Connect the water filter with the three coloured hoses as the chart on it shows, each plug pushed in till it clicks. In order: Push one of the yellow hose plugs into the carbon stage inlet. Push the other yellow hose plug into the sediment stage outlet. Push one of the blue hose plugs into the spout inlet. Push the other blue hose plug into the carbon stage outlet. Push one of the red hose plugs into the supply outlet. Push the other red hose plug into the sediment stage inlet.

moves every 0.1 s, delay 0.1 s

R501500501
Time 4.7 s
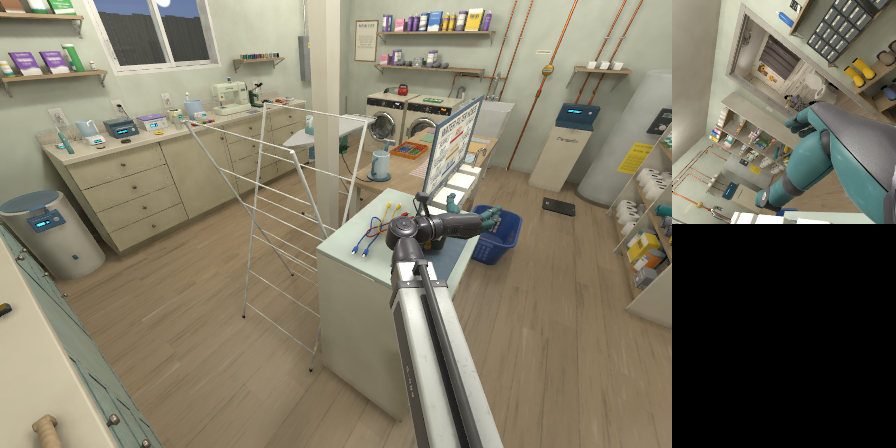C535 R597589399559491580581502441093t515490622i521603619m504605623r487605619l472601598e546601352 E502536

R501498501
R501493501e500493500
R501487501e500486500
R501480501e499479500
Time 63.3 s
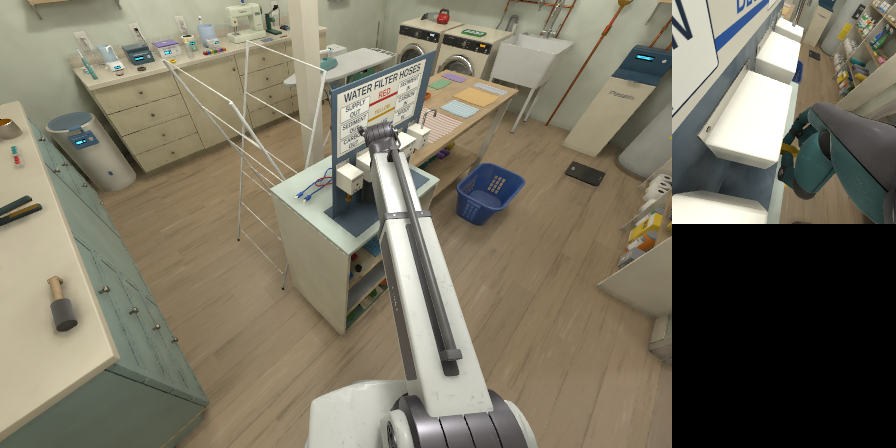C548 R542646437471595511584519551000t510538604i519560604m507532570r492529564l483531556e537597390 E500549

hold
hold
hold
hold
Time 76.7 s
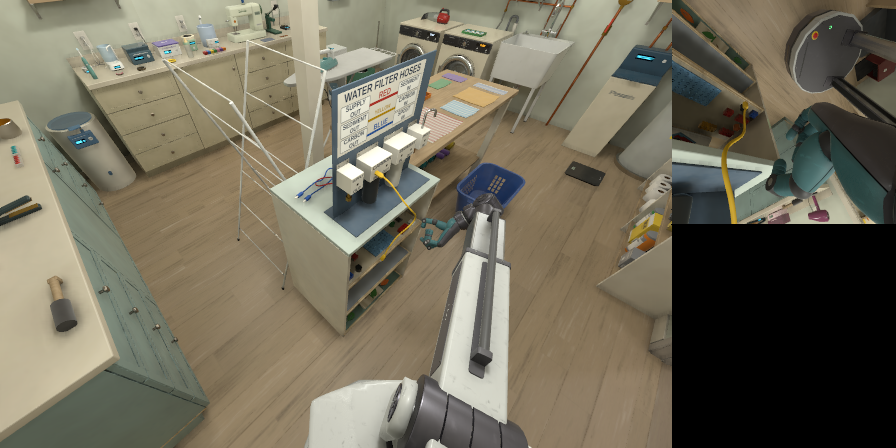C548 R580682401413526541496580440015t517524604i517572605m506536587r492532578l482532570e612640373 E500549

R499524501491510510500
R498527501490511511500
R497528502489511511500
R496528503489511512500
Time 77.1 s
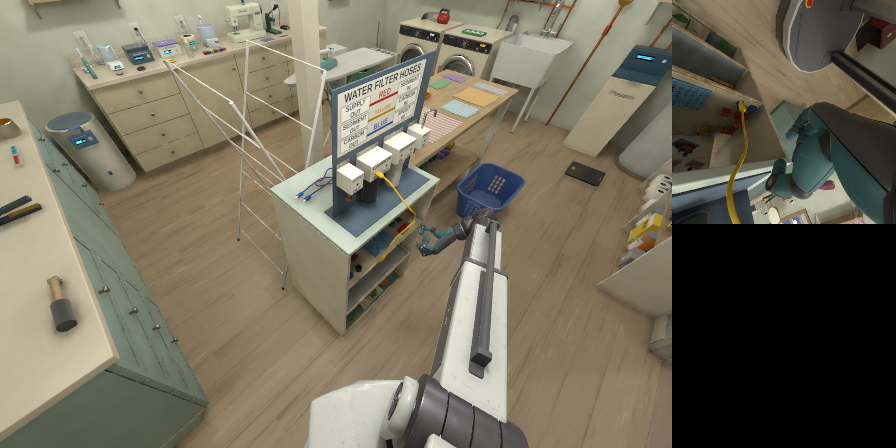C548 R579691401416520550476570433015t517524604i517572605m506536587r492532578l482532570e615653372 E500549

R496528504490511512500
R495528504489511511500
R494528504489511511500
R494529504489510512500
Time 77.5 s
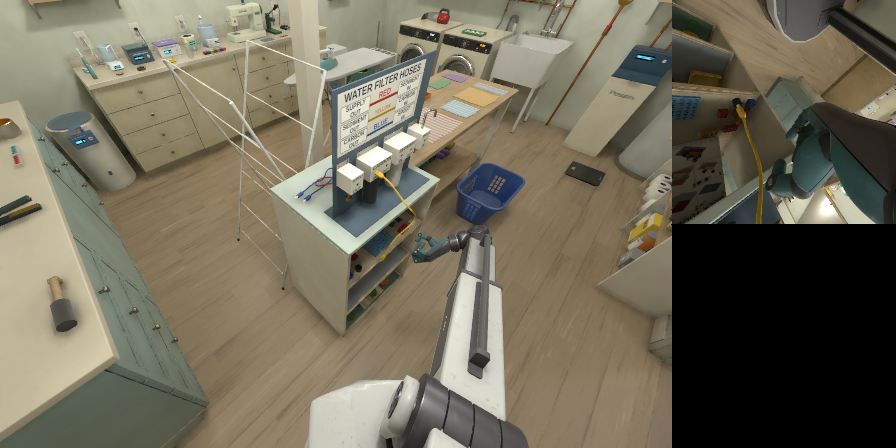C548 R578703403422514561454553429015t517524604i517572605m506536587r492532578l482532570e617669371 E500549

R494530504489510512500
R494529504489510511500
R493529504489511511500
R494529504489510511500
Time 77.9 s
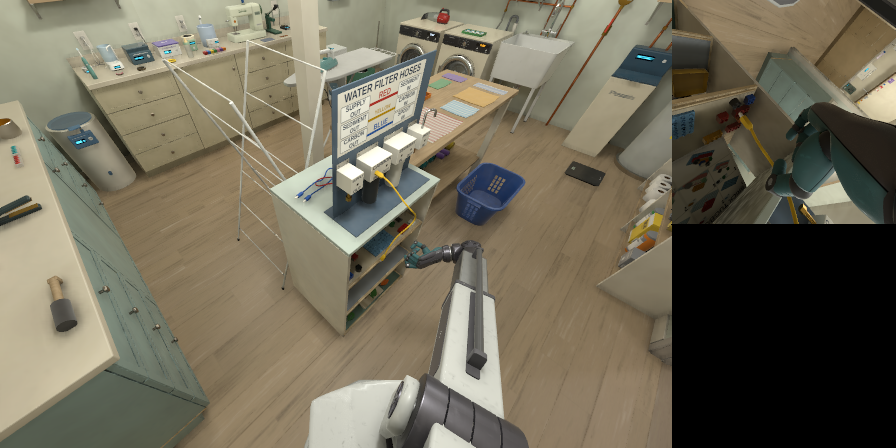C548 R575715405430512570436531430015t517524604i517572605m506536587r492532578l482532570e616685370 E500549

R494528504490510511500
R495524504491509510500
R496521503492507509500
R497517502494506507500
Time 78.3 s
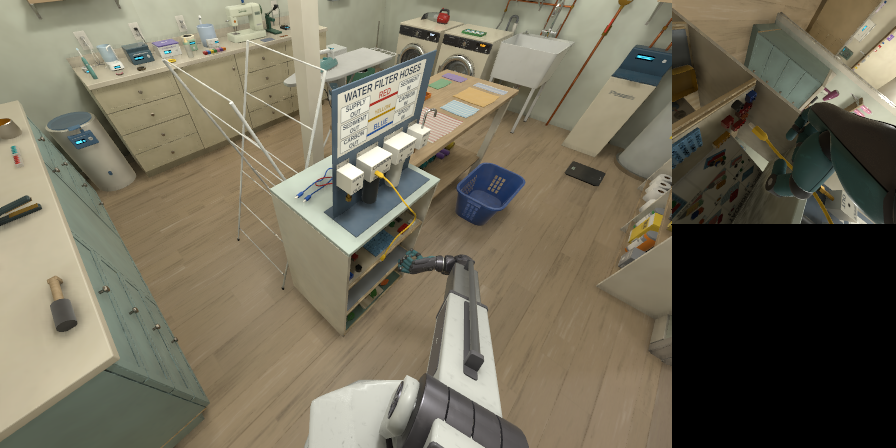C548 R573727407439513578423510437015t517524604i517572605m506536587r492532578l482532570e614700367 E500549

R498513502495505505500
R499507501
hold
hold
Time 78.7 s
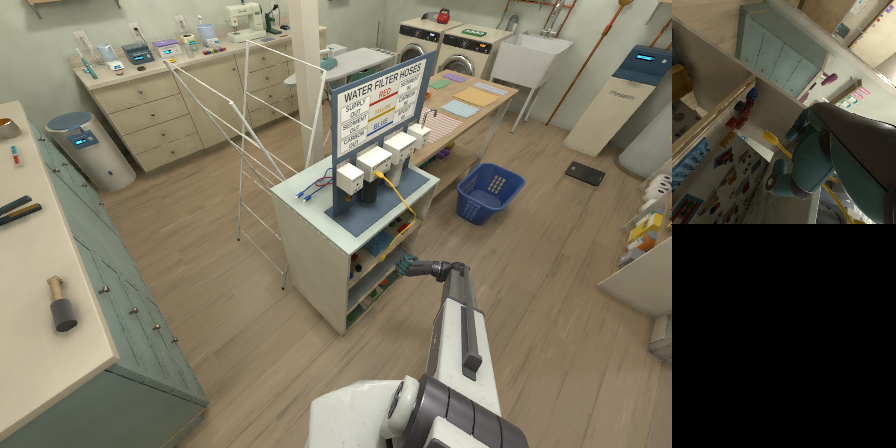C548 R572732407443514581418499442015t517524604i517572605m506536587r492532578l482532570e613707366 E500549

hold
R492502501499500504500
R482505501497500508500
R475507503497500510500
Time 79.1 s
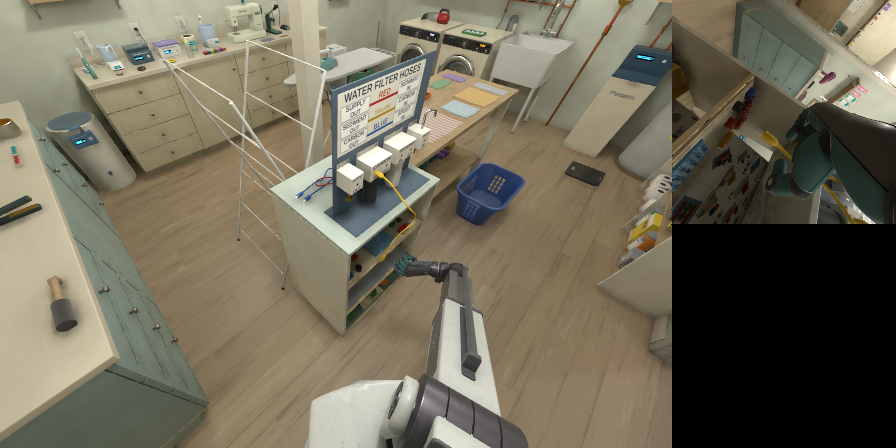C548 R570733407442513581418495442015t517524604i517572605m506536587r492532578l482532570e612708366 E500549

R472507505497500511500
R473506509497500509500
R478505511498500506500
R484504512499501504500
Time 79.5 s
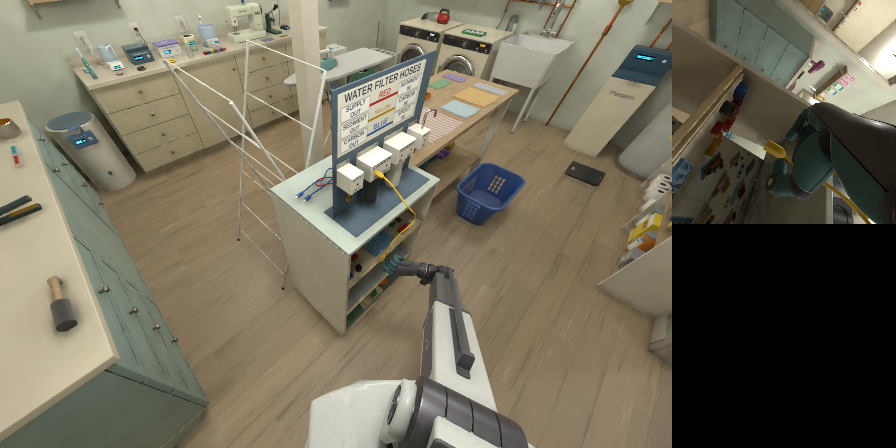C548 R559735410441509580420482443015t517524604i517572605m506536587r492532578l482532570e604716369 E500549

R489502512
R493501510
R495501508
R497501505
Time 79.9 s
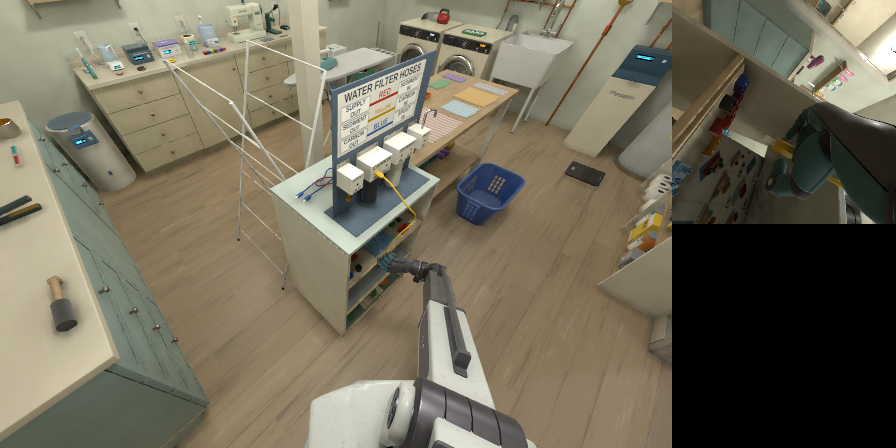C548 R554736414442508581420480444015t517524604i517572605m506536587r492532578l482532570e599718372 E500549

R499500502
hold
Rt501503500i501497500
Rt501505500i501495500
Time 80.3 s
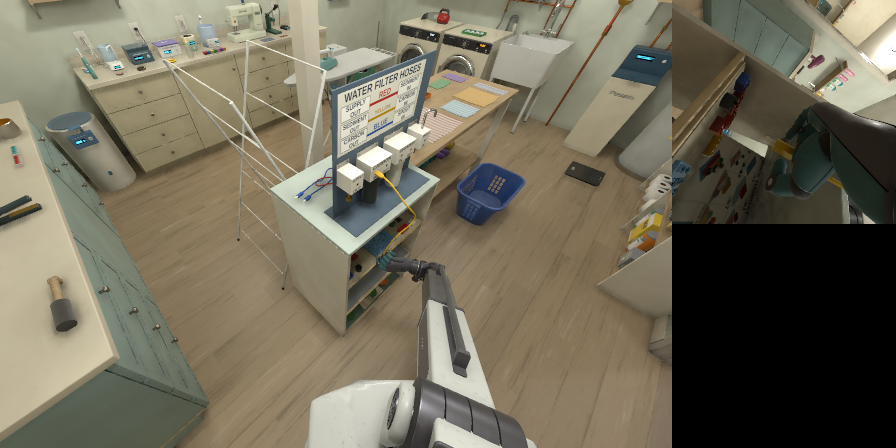C548 R553736415442508581420480444015t517524604i517572605m506536587r492532578l482532570e598718374 E500549

hold
Rt500503500i500495500
Rt500502500i500495500
Rt500502500i500495499
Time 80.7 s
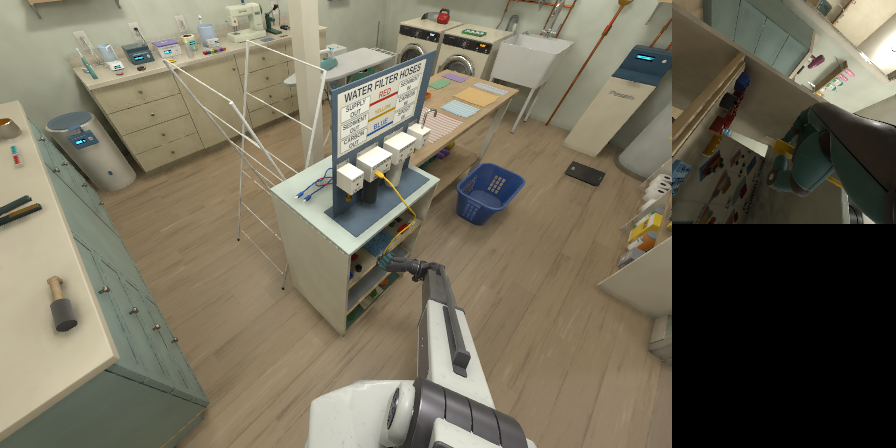C548 R554736415442508581420480444007t518529604i518565605m506536587r492532578l482532570e599718374 E500549

Rt500502500i501495499
Rt500503500i501495499
Rt500503500i501495499
Rt500503498i500496498
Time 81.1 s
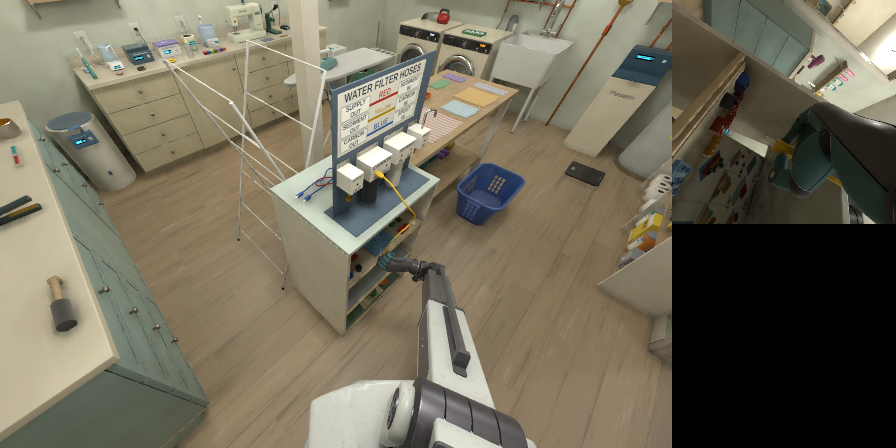C548 R554736415442508581420480444002t517531605i519560604m506536587r492532578l482532570e599718373 E500549

Rt501513492i502488491m500499496r500499496l501500497
Rt503522486i505481485m500498496l501499496
Rt503523485i503479483m500498496r500499496l502499496
Rt504524485i501479483m500498496r500499496l502499496
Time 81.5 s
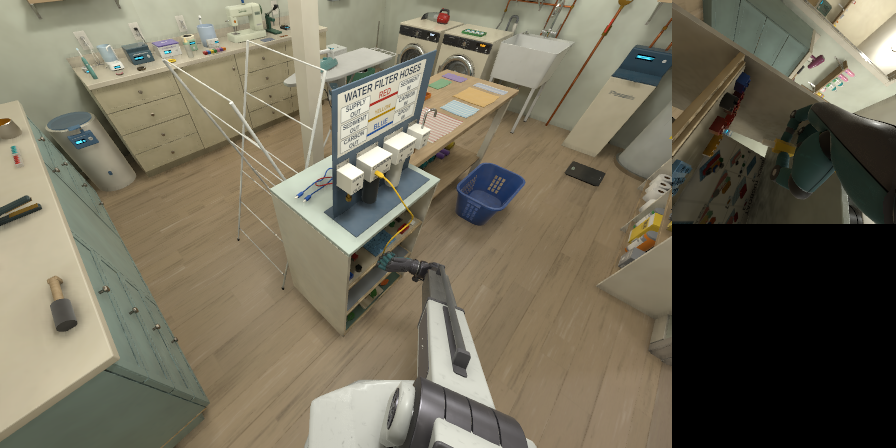C548 R554736415442508581420480444000t516534603i521558603m506535583r492531575l482532567e599718373 E500549

Rm500498496r500499496l501500496
Rt505524483m500499496r500499496l501499496
Rt505524481m500499496r500499496l501499496
R503496498500499499500m500499496r500499496l501500496
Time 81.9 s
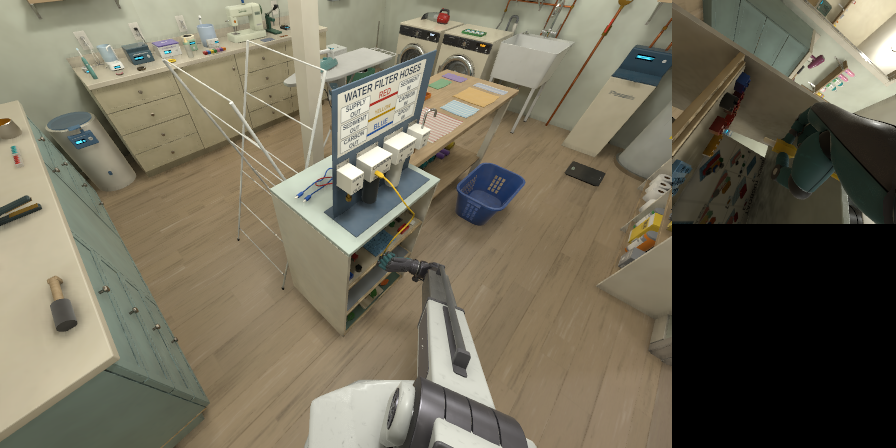C548 R554736415442508581420480444000t517535605i519558603m507533579r492530571l484530562e599718373 E500549

R509488493501499498500i505479484m500499496r500499496
R514480491504497496500m500499496r500499496
R516475492508495493500t504524480m500500496r500500496l500500499
R516474496510493490500
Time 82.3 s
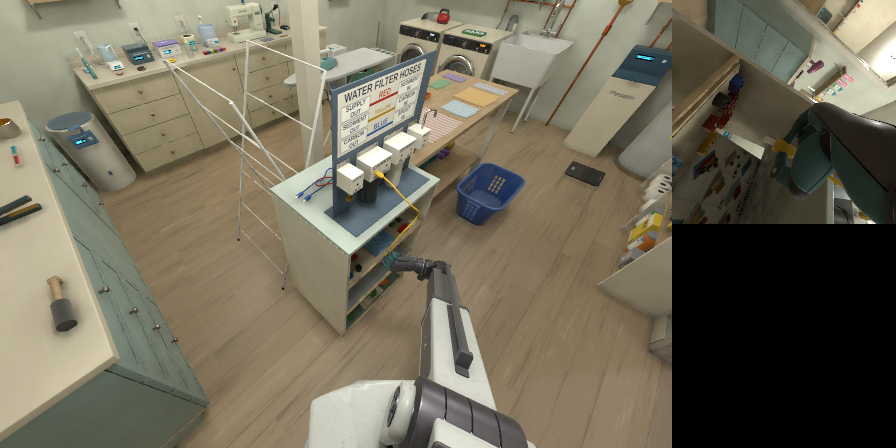C548 R558730412439507579421486441000t518535606i519558603m507532573r492528567l484531558e602713372 E500549

R513477499511492489500
R511480503512491488500m500501498r500500497
R510481505512491488500
R510483507512491487500
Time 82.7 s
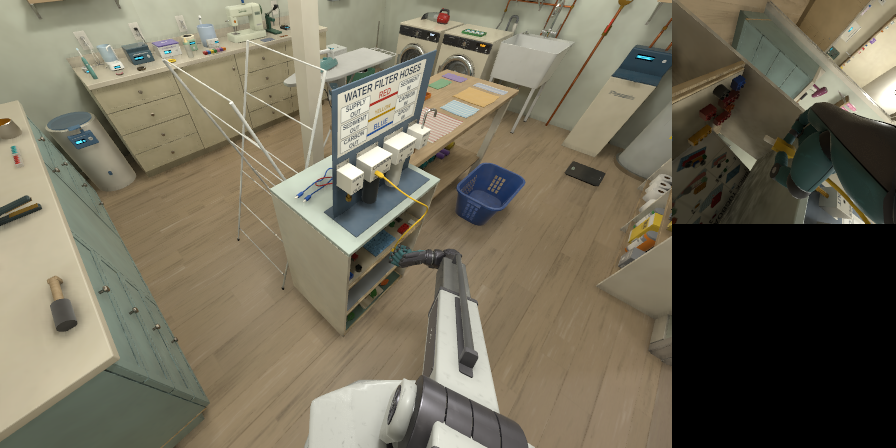C548 R563720412431505573428509431000t518535606i519558603m507533571r492529565l483530557e607700375 E500549

R509484507511491488500
R509484508511490488500
R509484508511490488500
R509484509512491488500t503524479i505479485l500501500
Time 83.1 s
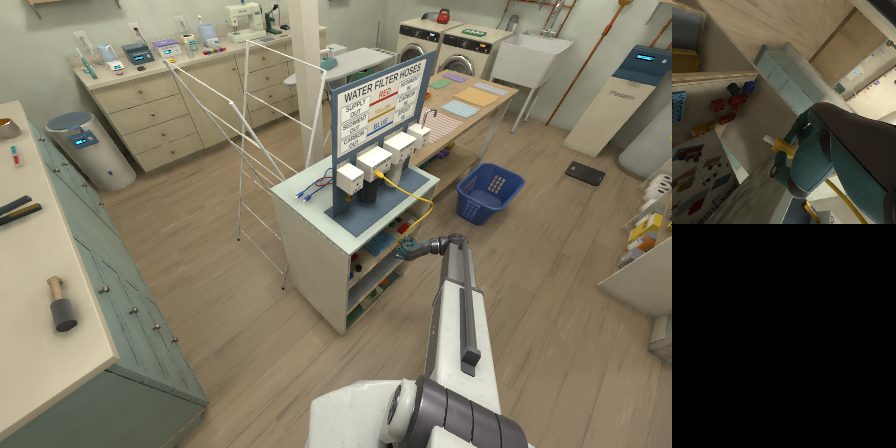C548 R566714414423506563442533426000t518535606i519558603m507533570r493529565l483530557e611688382 E500549

R509484508512491488500
R509483509511490488500
R509482509511490488500
R509483510511490488500
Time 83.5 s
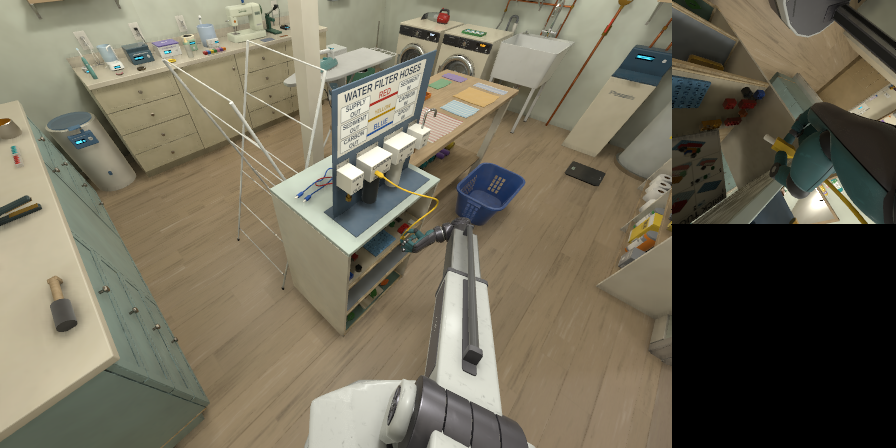C548 R570707417416510553460555426000t519535605i519558604m507533570r492529564l483531556e612675388 E500549

R508482510511491488500
R509482511511490488500
R509482510511490488500
R509482511510490488500
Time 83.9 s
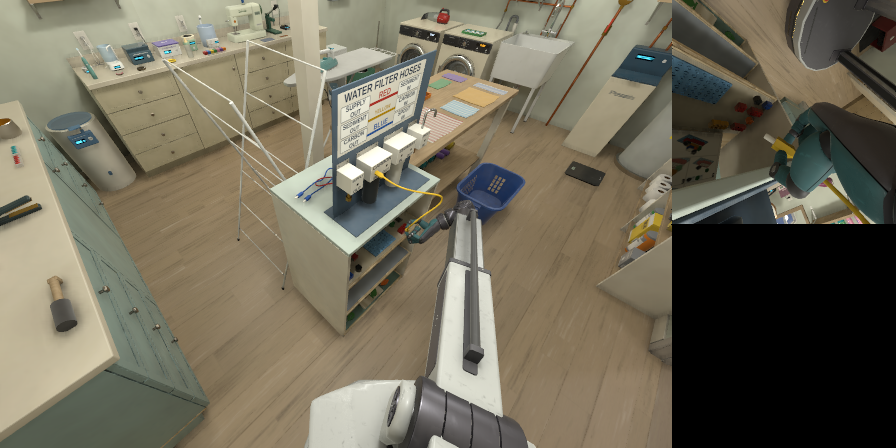C548 R574700421411518542482572433000t519535605i519559604m507533570r492529564l483531556e612662394 E500549

R509480511510490488500
R509480512511490488500
R509481512511490488500
R509480512510489488500
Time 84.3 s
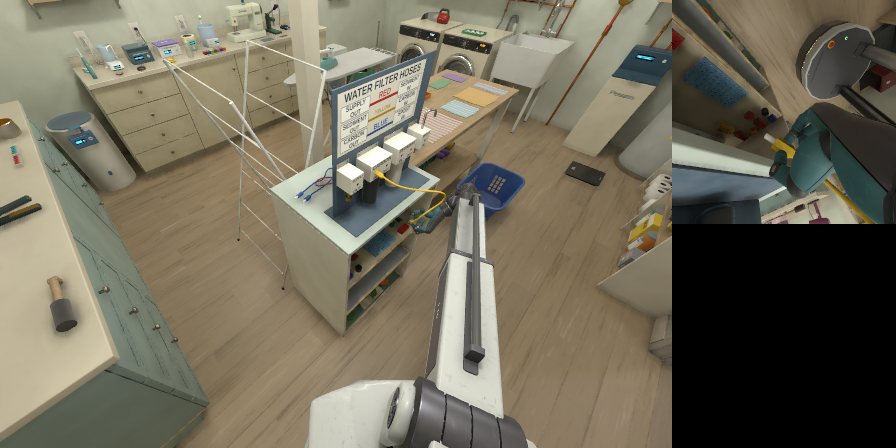C548 R578692425409527532505583444000t519535605i519559604m507533570r492529564l483531556e611649399 E500549

R508480512510489488500
R508480512510489488500
R509479512510490488500
R509479512510489488500
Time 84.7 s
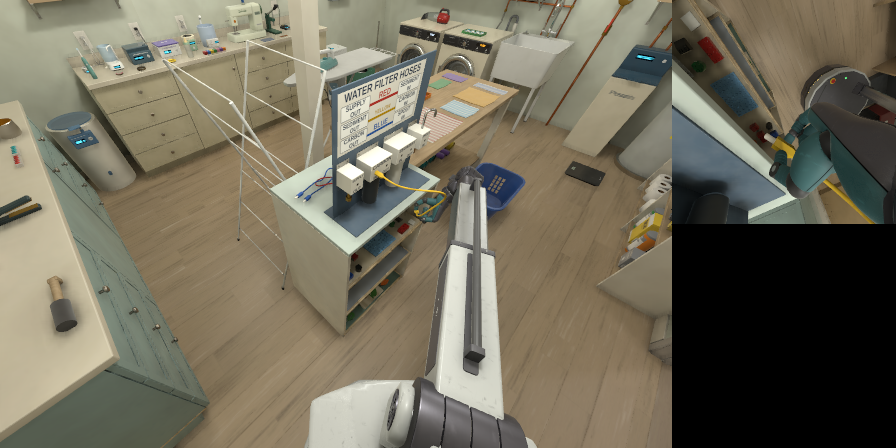C548 R582684429411539522528587459000t520536605i519559604m507533570r492529564l483531556e609637403 E500549

R508479513510489488500
R508479513510489488500
R508479512509489488500
R508479513509489488500
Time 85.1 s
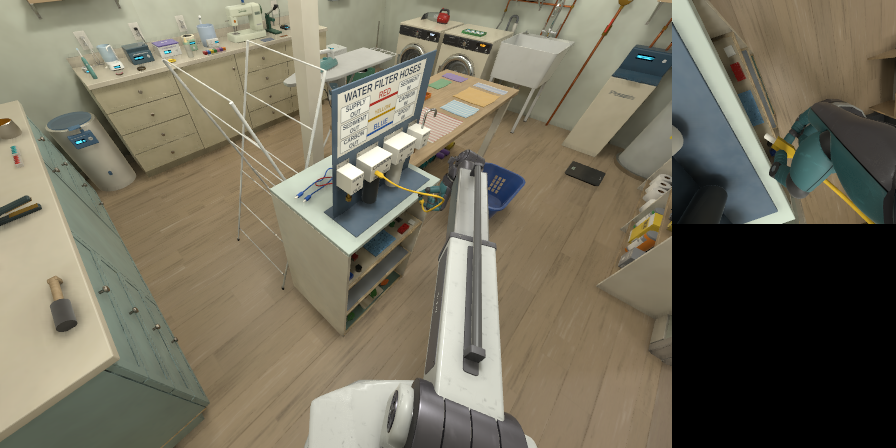C548 R585675434416552514548585478000t520536605i519559604m507533570r492529564l483531556e606625406 E500549

R507480513509488488500
R506480513509488488500t501523479i506477482
R506480512509489488500
R507480512509489487500
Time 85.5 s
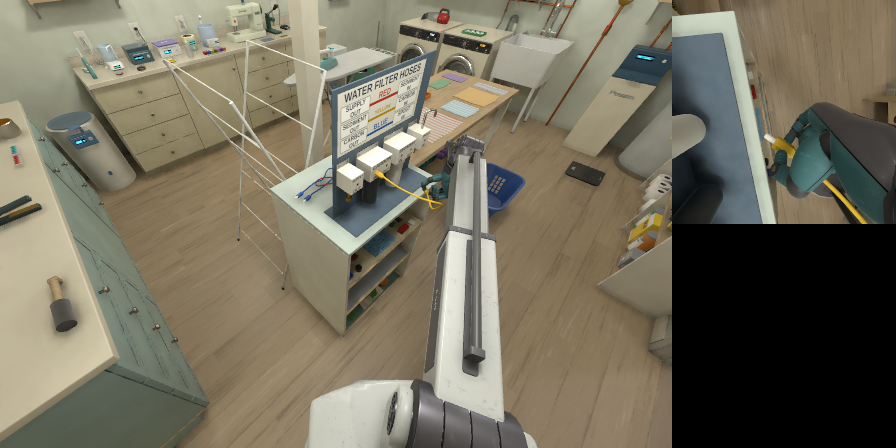C548 R589667440424565507565576499000t519536605i519559605m507533570r492529564l483531556e602615409 E500549

R507482512508488487500
R506481512508488487500
R505482512508488487500
R505482512508488487500
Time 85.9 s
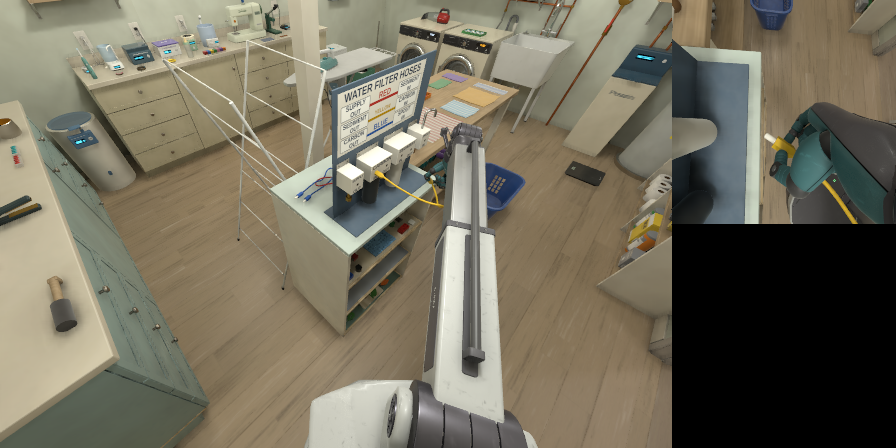C548 R592660444436577504576562520000t519536605i519559605m507533570r492529564l483531556e597606410 E500549

R505482513507489487500
R504482513507489487500
R503483514507488487500
R502484514506488487500
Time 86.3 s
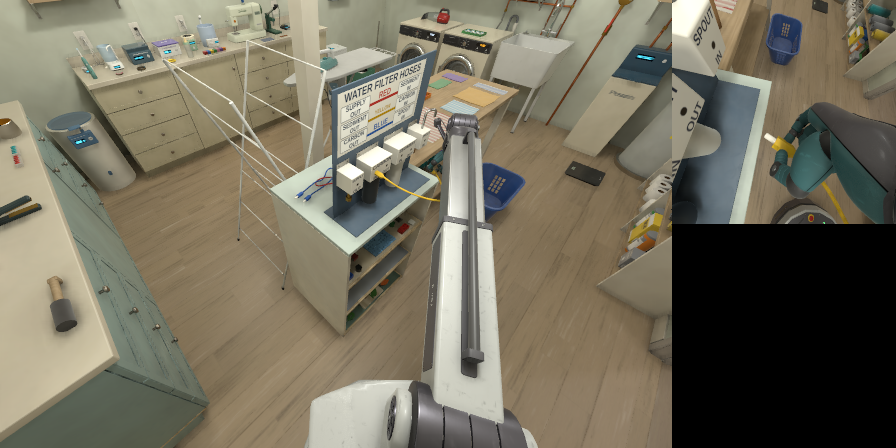C548 R595652450452587502581544539000t519536604i519559605m507533570r492529564l483531556e592600411 E500549

R500486515506489487500
R497489516505490488500
R494493516504492490500
R493498515503494493500
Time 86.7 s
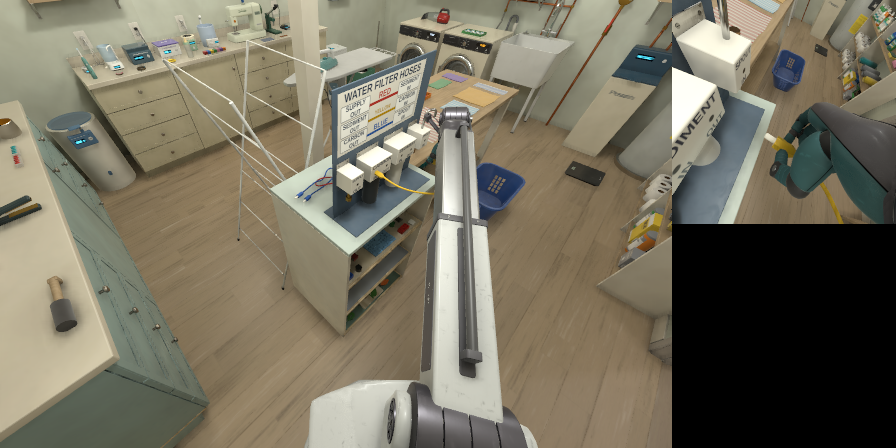C548 R595647456468595502579526555000t519536604i519560605m507533570r492529564l483531556e587596412 E500549

R491502514502497496500
R492504510501499498500
hold
R500501501501500500500
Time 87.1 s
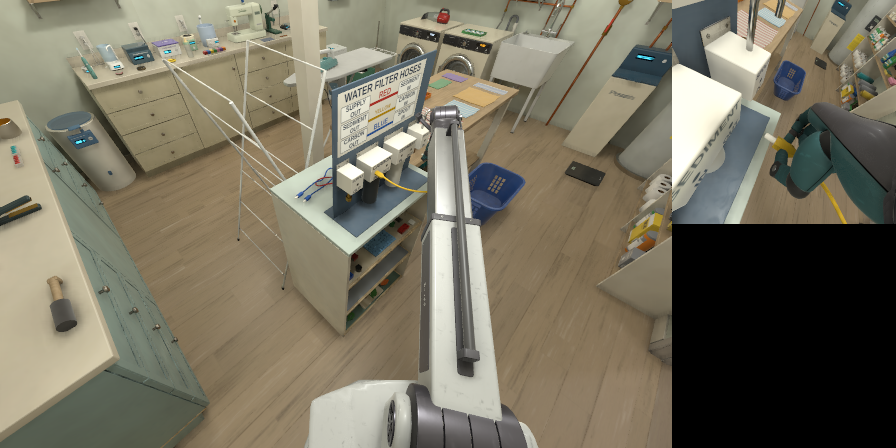C548 R592648461473596503578520559000t519536604i519560605m507533570r492529564l483531556e582597416 E500549

Rt500522480i506476480
hold
R500500500
hold
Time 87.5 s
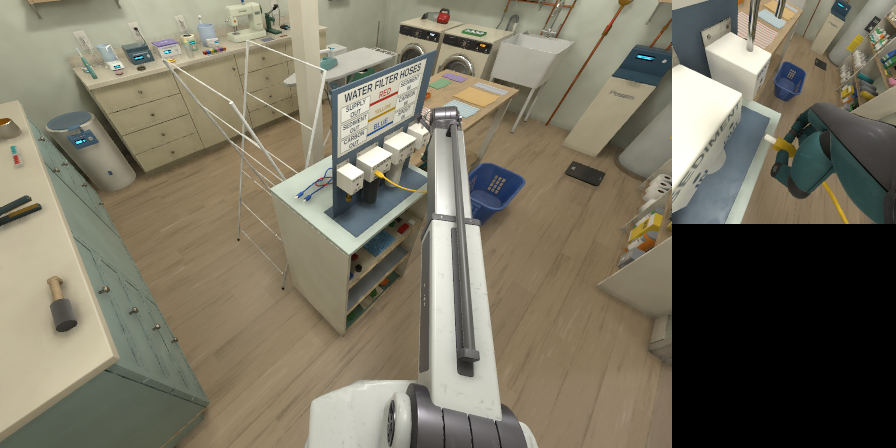C548 R592648461473596504578520559000t518537604i519560605m507533570r492529564l483531556e582597416 E500549

hold
hold
hold
hold
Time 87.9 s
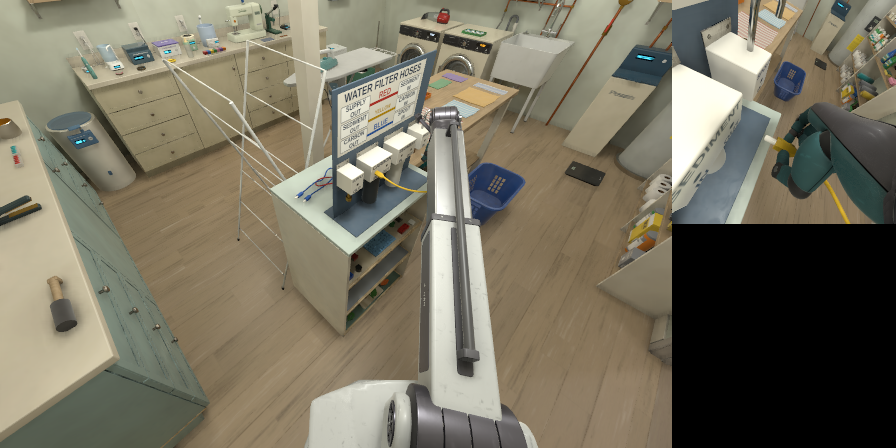C548 R592648461473596504578520559000t517537604i519560605m507533570r492529564l483531556e581597416 E500549

hold
R493497507502493501500
R486496514503487502500
R485497515502490502500t502521482
R489499512
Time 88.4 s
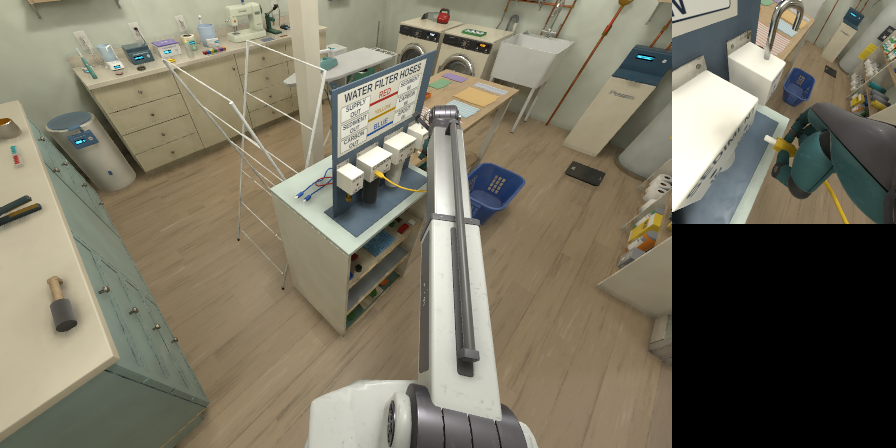C548 R588647465471596503571520568000t517537604i519560605m507533570r492529564l483531556e581597417 E500549

R492499509
R494500507
R495500506
R496500505
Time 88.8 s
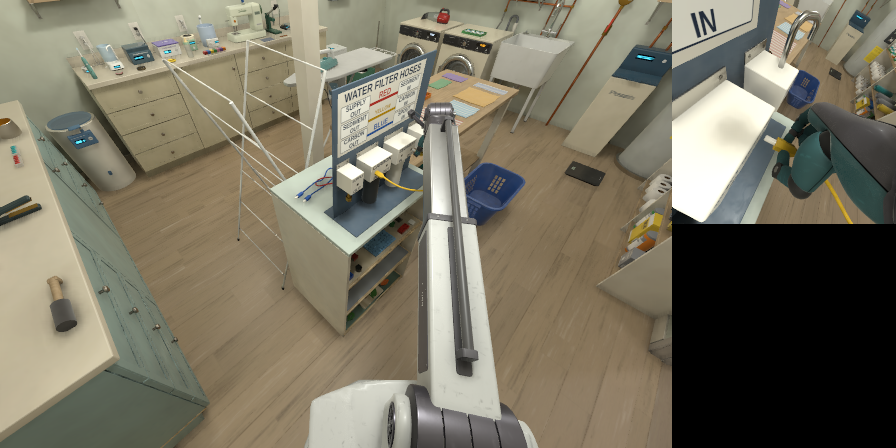C548 R585647468470595503570520569000t517537604i519560605m507533570r492529564l483531556e579597421 E500549

R497498503
R498497502
R498496501
R498497501
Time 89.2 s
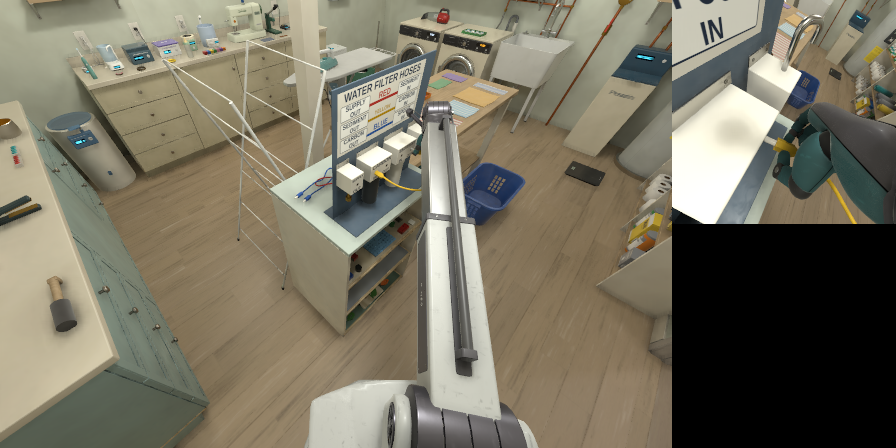C548 R583646469470595503570520569000t516537604i519560605m507533570r492529564l483531556e578596422 E500549

R497499502
R497501503
R497502503
R497501503
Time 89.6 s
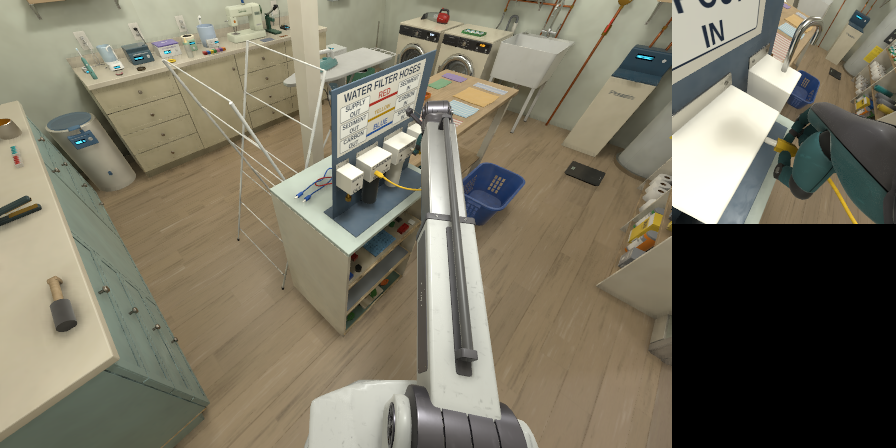C548 R583646470470595503570520569000t515537603i519560605m507533570r492529564l483531556e577596422 E500549

hold
Rt505521484i506476479
hold
hold
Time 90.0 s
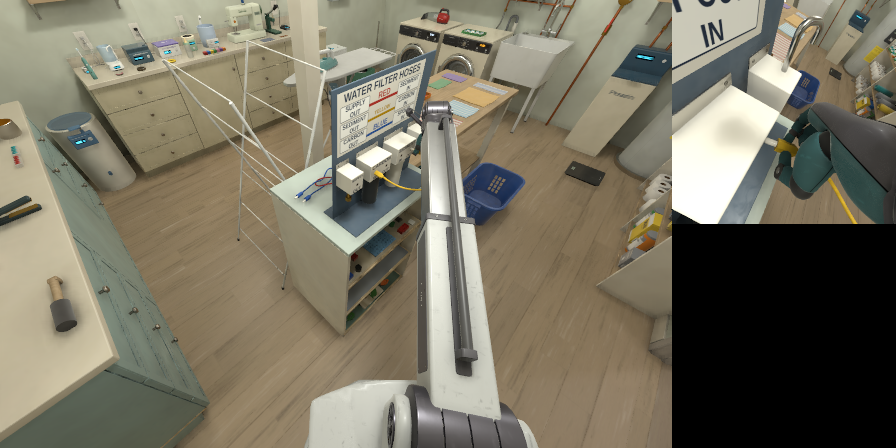C548 R583646470470595503570520569000t514537603i519560605m507533570r492529564l483531556e577596422 E500549

R500500498
R504500494
R507500492
R509500492
R506500494
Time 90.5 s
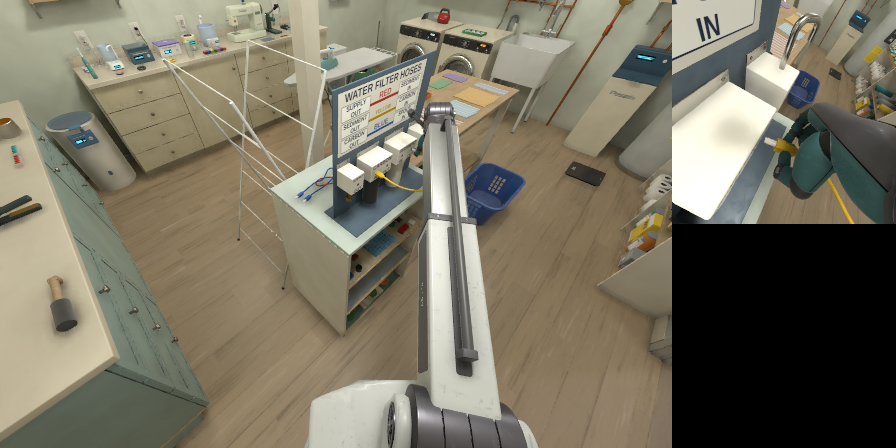C548 R585646468470595503570520569000t515537604i519560605m507533570r492529564l483531556e579596420 E500549

hold
hold
Rt506521484
hold
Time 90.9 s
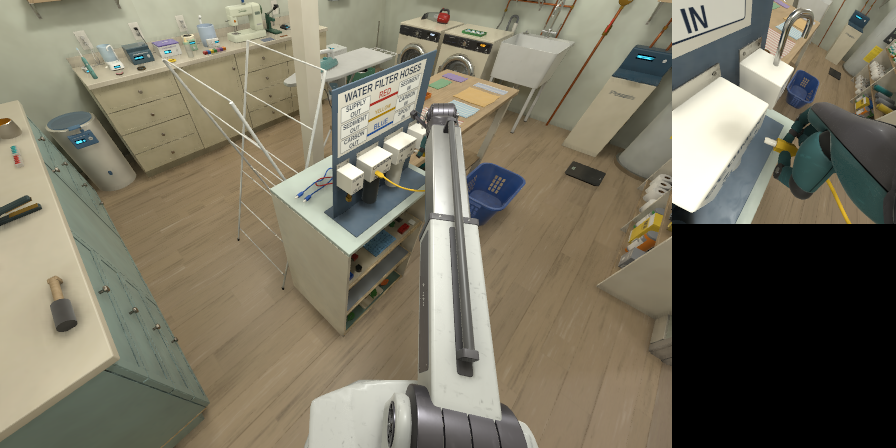C548 R586646466470595503570520569000t515537604i519560605m507533570r492529564l483531556e580596419 E500549

R500501502499504499500
R500503503498508498500
R499504503497510497500
R499503503497509497500
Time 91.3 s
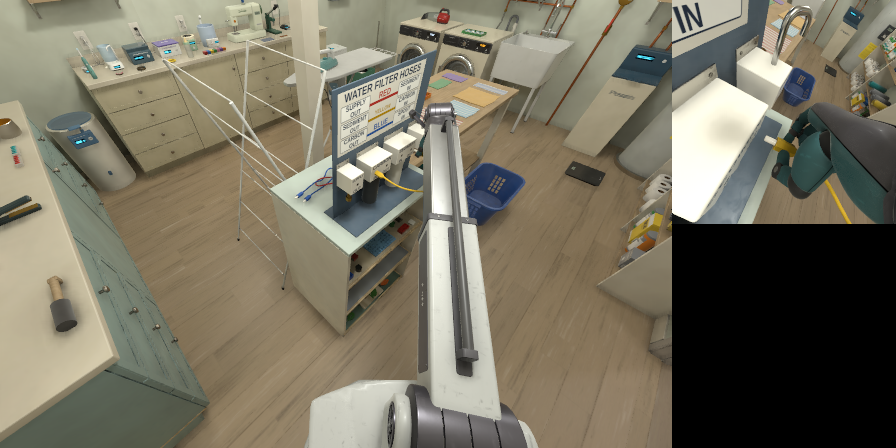C548 R586647467471596503574520565000t517537604i519560605m507533570r492529564l483531556e578597420 E500549

R497502504498506498500
R495501506
R495500506
R496499505
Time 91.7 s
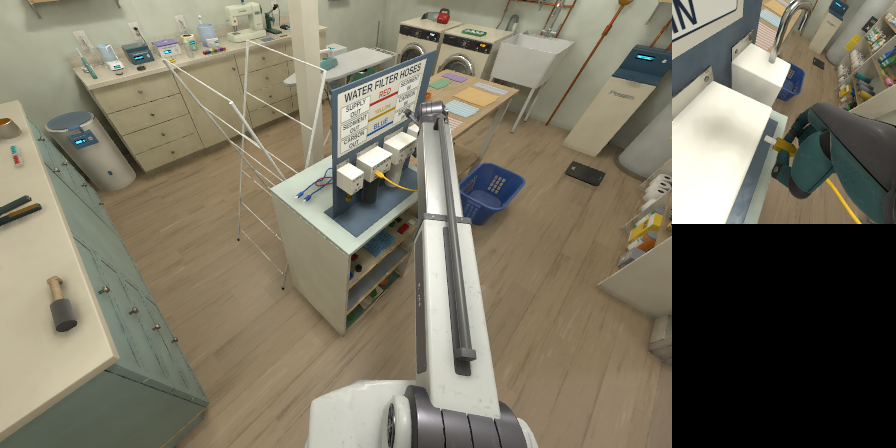C548 R585648468474597503580519557000t517536603i519560605m507533570r492529564l483531556e575597424 E500549

R497498503
R498496502
R498495501
R497495500
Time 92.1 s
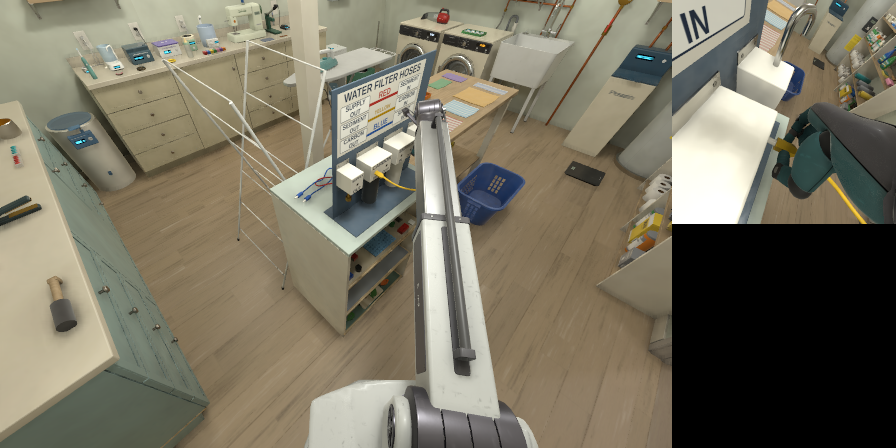C548 R584647470474597503580519557000t516537604i519560605m507533570r492529564l483531556e573596425 E500549

R497495500
R497495501
R497499503
R496503505
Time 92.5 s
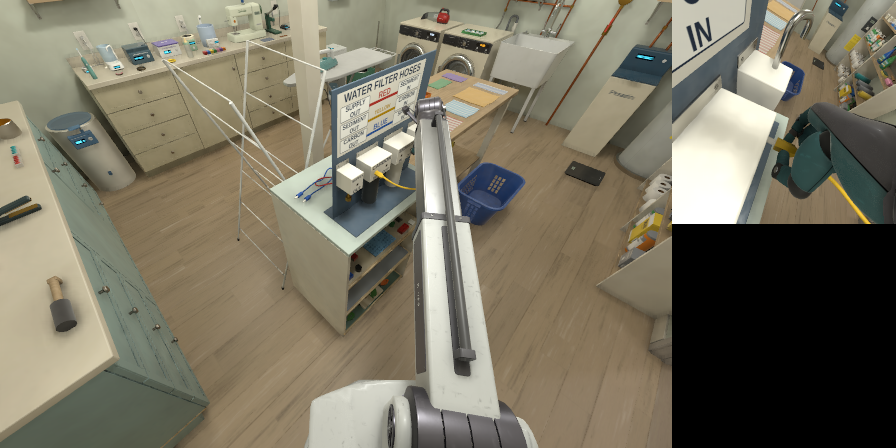C548 R583646469474597503580520557000t517536604i518560605m507533570r492529564l483531556e573595425 E500549

hold
hold
Rt506521486i507476478
hold
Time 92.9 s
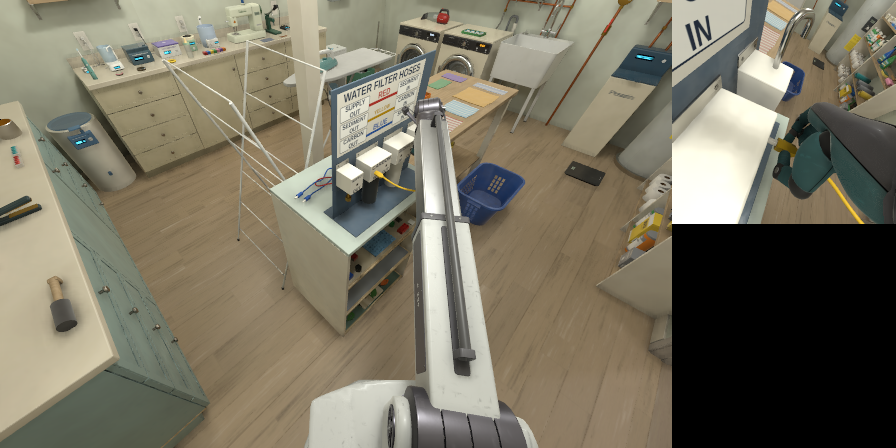C548 R583646470474597503580519557000t516537603i519560605m507533570r492529564l483531556e573596425 E500549

hold
R500501500
R503501496
R506501493
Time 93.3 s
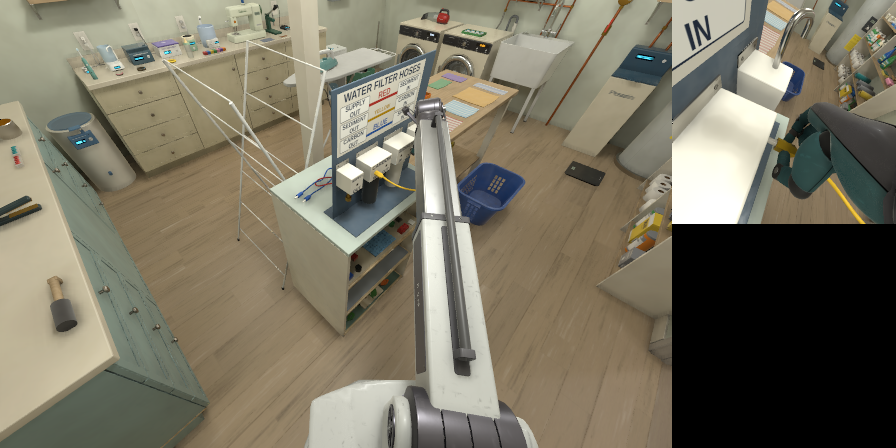C548 R583646470474596504580519557000t517536603i519559605m507533570r492529564l483531556e573596425 E500549

R509500492
R507499494
hold
hold
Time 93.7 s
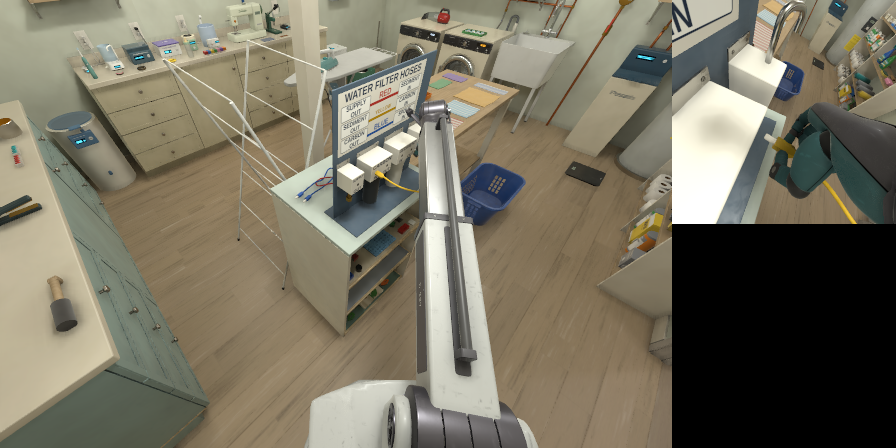C548 R586647466474597503580519557000t519535604i519559604m507533570r492529564l483531556e576596422 E500549

hold
Rt502523484i506477481
hold
hold
